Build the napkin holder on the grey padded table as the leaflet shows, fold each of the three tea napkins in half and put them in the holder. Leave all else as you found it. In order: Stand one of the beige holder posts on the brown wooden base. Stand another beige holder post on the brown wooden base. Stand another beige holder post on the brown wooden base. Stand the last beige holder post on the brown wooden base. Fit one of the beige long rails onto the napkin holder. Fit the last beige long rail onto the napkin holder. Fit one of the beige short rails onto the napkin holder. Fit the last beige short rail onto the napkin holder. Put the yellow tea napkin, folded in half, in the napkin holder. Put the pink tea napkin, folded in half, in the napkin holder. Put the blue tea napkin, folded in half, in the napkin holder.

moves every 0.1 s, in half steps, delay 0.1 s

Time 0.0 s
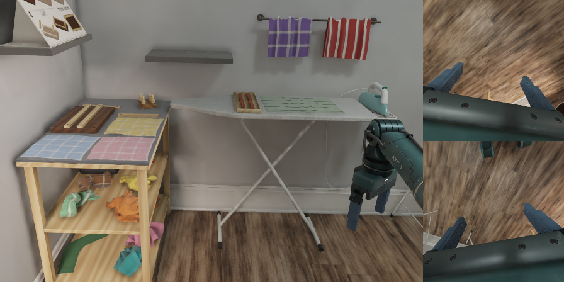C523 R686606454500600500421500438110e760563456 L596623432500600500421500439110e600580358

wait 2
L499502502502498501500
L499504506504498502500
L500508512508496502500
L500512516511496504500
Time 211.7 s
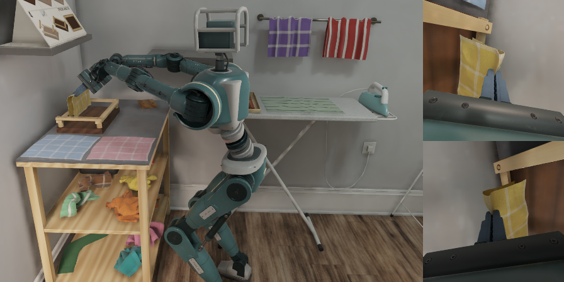C523 R339625721424565500565576500002e456589719 L339623680424565501435424501002e427589621

hold
hold
hold
hold
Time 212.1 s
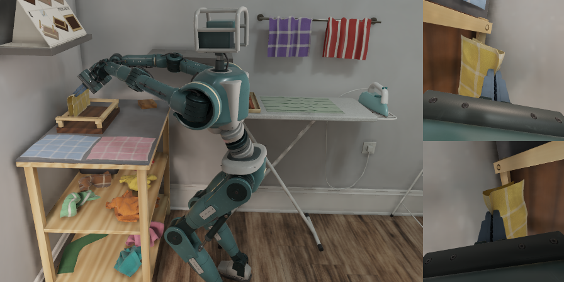C523 R339625721424565500565576500002e456589719 L339623680424565501435424501002e427589621

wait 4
R499500502499500502500 L498502499
R497502501 L498504499502500501500
R496508503 L496508500501500503500
R495510502501500503500 L494510499
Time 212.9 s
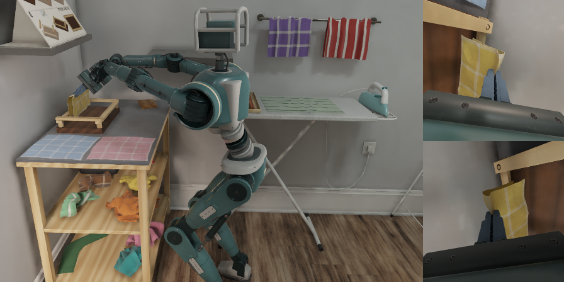C523 R338625721423564500564577499002e456589720 L338624680423564501436423500002e427589620

R492512502500502504500 L493514501501498503500
R489512503500502504500 L489512499500498504500
R486512501502500505500 L487512499499500506500
R484510500502500505500 L485510499499500506500
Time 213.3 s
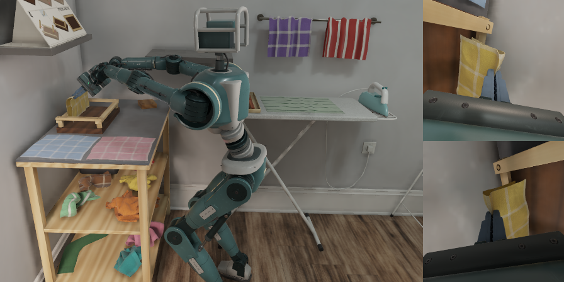C523 R337628721422562500562578499002e455591719 L336626680422562501438422500002e427591622

R483508502500500504500 L482510499
R485506503499500506500 L485510499500500504500e530546541
R489510503 L492512498499500506500e517528523
R493510501 L495512497e503512504
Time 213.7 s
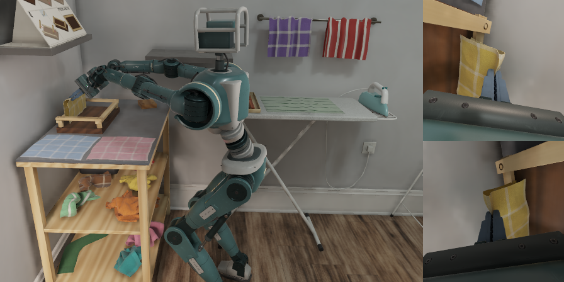C523 R334630721420560500560580499002e453595715 L333628681420560501440420500002e431599627

R499512502 L499512497e493502492
R505514503 L503512499501498498500e486494483
R511510504501502498500 L509512500e476488473
R515508501502500496500 L514510499500500496500e468494462
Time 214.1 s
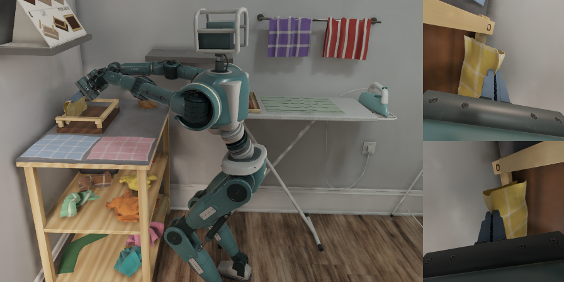C523 R334633721419559500559581499002e453597715 L333631681419559501441419500002e430600626

R518510501500500496500 L519508499500500496500
R520510502500500496500 L519508499500500496500
R520510502500500496500 L519512499498500495500
R520512502501500494500 L520512497
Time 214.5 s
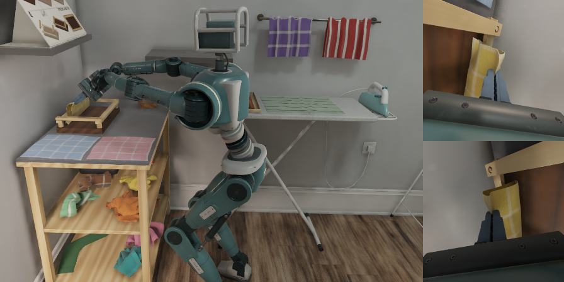C523 R337635721421562500562579500002e455594720 L337634681421562501438421500002e425598619

R520516502501500494500 L519514499500500496500
R521516503499502493500 L520516497499498493500
R521516503499502493500 L521518500500498491500
R521518503501500494500 L521518500499500493500
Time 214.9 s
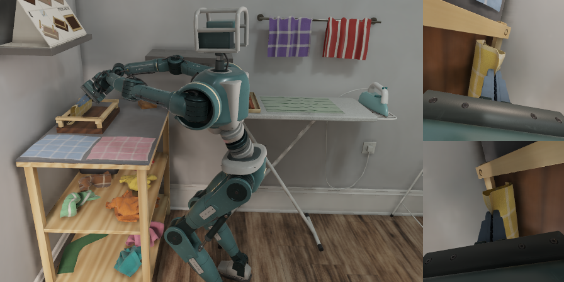C523 R342638721424565501565576499002e458592724 L341637680424565500435424500002e422598616

R521518503501500494500 L522518498499500493500
R521516503499500493500 L522518498501500494500
R521516503499500493500 L521518500501500494500
R521518503501500494500 L519518499499500493500
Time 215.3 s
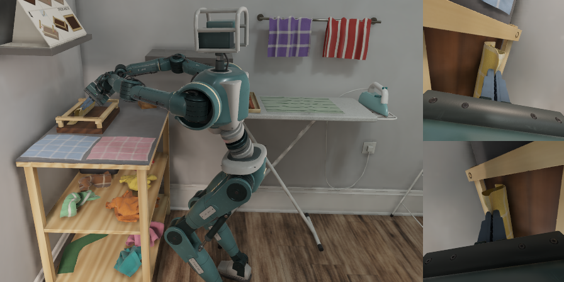C523 R346642721427569500569573499002e460591727 L346640680427569501431427500002e421598613

R521516503501500494500 L522518498499498493500
R522516501501502494500 L522518498499498493500
R524516502499502493500 L521516500499500493500
R521516503499500493500 L521516500
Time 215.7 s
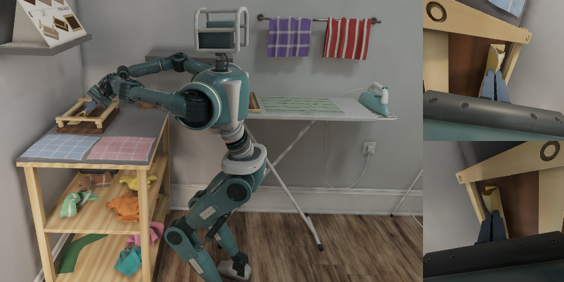C523 R351645721430572501572570499002e462590729 L350644680431572501428431500002e420599612

R521516503501500494500 L522516498500500496500
R522516501501500494500 L522516498499500493500
R520514502 L519514499499500493500
R517512502500500496500 L516512500
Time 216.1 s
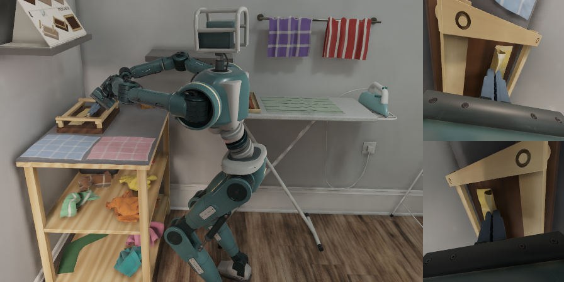C523 R355649721434575500575566499002e464589731 L355647680434575501425434500002e419600610

R512510502500500496500 L512510500499498497500
R508506502 L507506499499498497500
L504504500
hold
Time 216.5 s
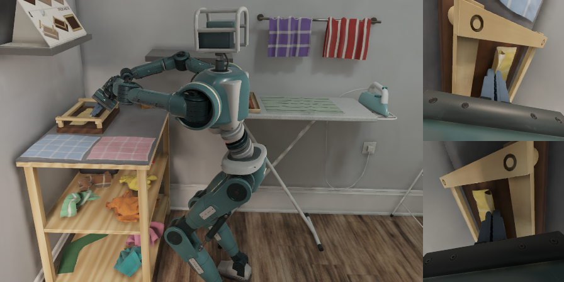C523 R357650721435576500576565499002e465589732 L357649680435576500424435500002e419600610

hold
hold
R502500501501502498520 L500500500501500498520
hold
hold
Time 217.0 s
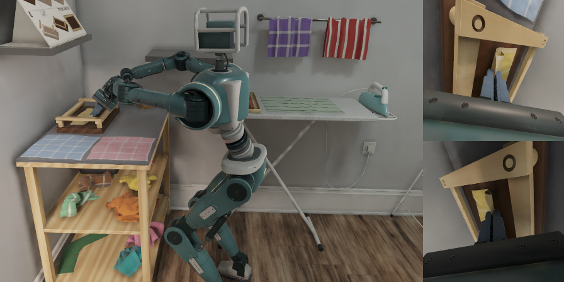C523 R357650721435576501576565499004e465589732 L357649680435576500424435500007e419600610

hold
hold
hold
R500500500
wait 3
L501498498
R503498499 L503496499
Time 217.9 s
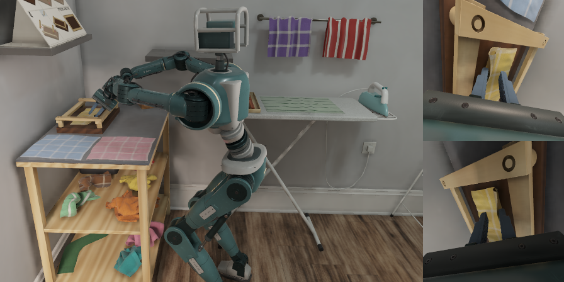C523 R357650721436577501577564499022e465588732 L357649680436577500423436499022e419600610

R506494501 L504494500
R509488500e509484505 L509490500
R512486500e511480506 L512486500
R514482499e514478508 L514482499
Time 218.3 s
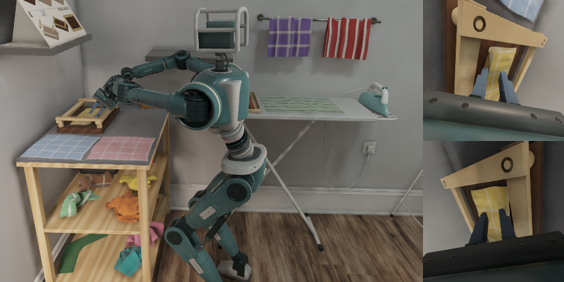C523 R358650721436577501577564499022e466587733 L358648680436577501423436500022e418599609

R520478502e517478511 L518478501
R522474501 L522474501
R523472499 L524472502e500474496
R523472499 L524470502
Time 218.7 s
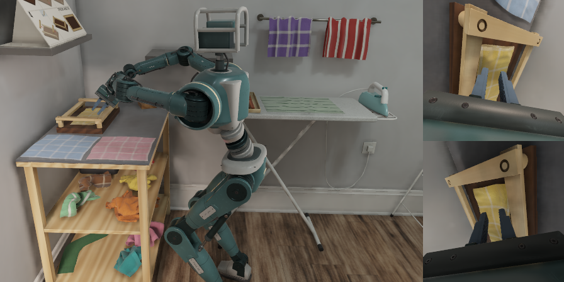C523 R362644721435576501576565499022e469582735 L362643680436577501423436500022e418596607

R525472500 L523470499
R523472499 L523472499
R518480501 L517480498
R507492499
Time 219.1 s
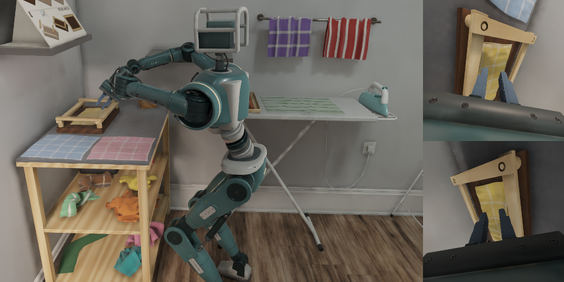C523 R368638721435576501576565499022e474577738 L367637680436577500423436500022e418591606

hold
hold
L502500501
hold
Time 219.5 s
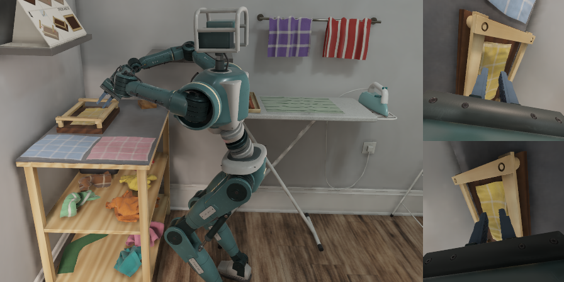C523 R369637721436577501577564499022e475577739 L368636680436577500423436500022e418591606

hold
hold
R506498494499498497504 L505500496499500497504
R512498486500498496508 L513500489500500496508
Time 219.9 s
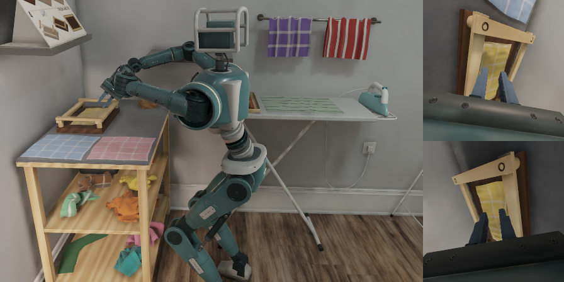C523 R369637720436577501577564499022e475577739 L369636680436577500423436500022e418591606

R524498477500500491500 L523498479500500491500
R534500466500500484504 L534498466500500484505
R544500458500500479500 L544498458500500479500
R549498452500500479505 L548498454500502479504
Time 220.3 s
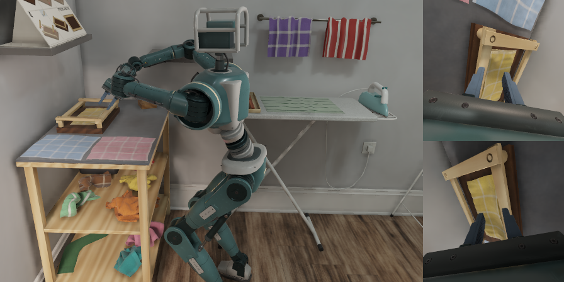C523 R375637715443582500582557499034e476574738 L375635674443582500418443500035e416590600

R550498450501500478500 L549498452500502479500
R551498448501500478504 L552498451499500477504
R550500447500500479500 L549500449499500477500e493494450
R546502445500500479504 L546502445500500479504
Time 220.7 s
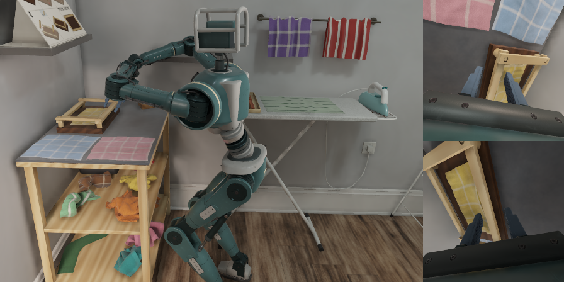C523 R385636704457590501590543499043e476570735 L385635663457590501410457501043e413589589

R541506438500498479500 L540506440500500479500
R534510434499498481504e479486468 L534510434499500481504
R527514430500500484500 L529514431500500484500
R524516427499500486500 L524516427500500484500
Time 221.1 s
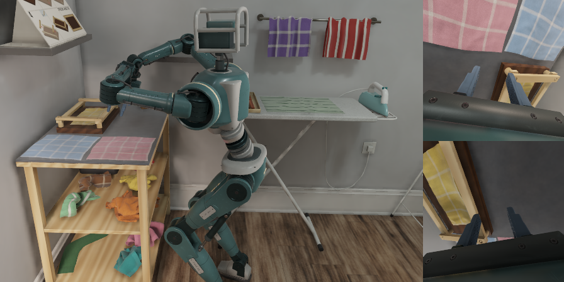C523 R394638690470595500595530500051e473566730 L393636650469595501405469501051e412590576

R521518425499500486500 L522520423500500484500
R521518425499500486500 L521518425499500486500
R522518423501500487500 L524518424499498486500
R521518425501500487500 L524518424499498486500
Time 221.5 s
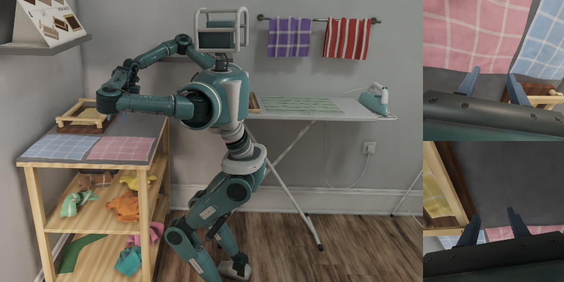C523 R398642674480598500598520499051e466566721 L398640633480598500402480501051e413594560

R521516425499500486500 L521516425501500487500
R521518425499500486500 L521516425501500487500e528508429
R524518424501500487500 L523518426499500486500
R523518426501500487500 L522518427499500486500
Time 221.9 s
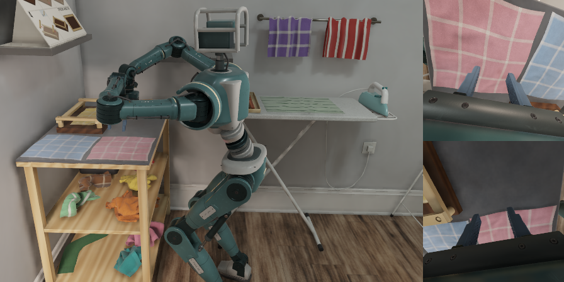C523 R403645657491600500600509499051e459568710 L403644617490600501400490501051e417597544

R517518436500500488500 L518520434500500488500
R515522444499500490500 L515522444499500490500
R510524457 L511524458499500493500
R506526472499500497500 L507526470
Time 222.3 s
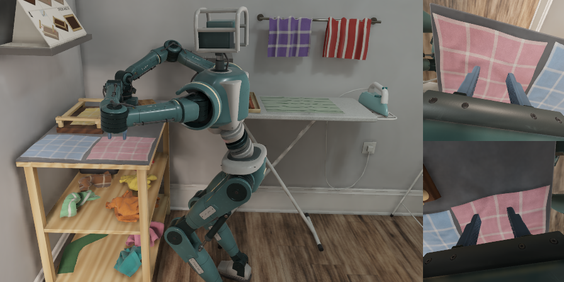C523 R406650644499600500600501499051e454571699 L406648603499600500400499501051e424600531

R504530480 L504528477
R502530483 L502530483
R501528487500500500500 L502528488
R499522490 L501522489
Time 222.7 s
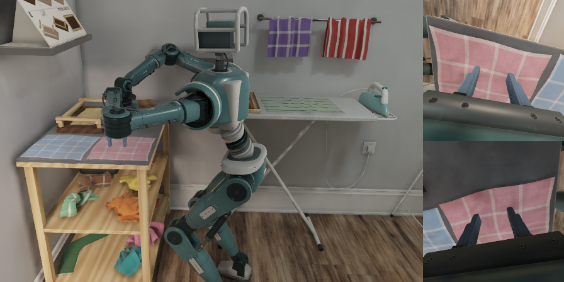C523 R407656639500600499600500499051e452574695 L407655599499600500400499501051e428602526

R499516493 L499516493
R500510496 L500510496
R501506498
R500502500 L500502500
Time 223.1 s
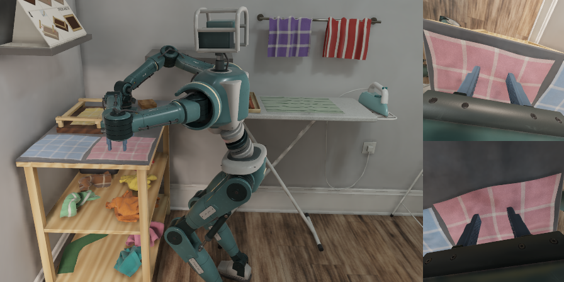C523 R407659638500600499600500499051e451577693 L407658597499600500400499501051e429604525

hold
L500500500
R500500500 L500500500
R500506500 L500504500
R502512501 L502510501
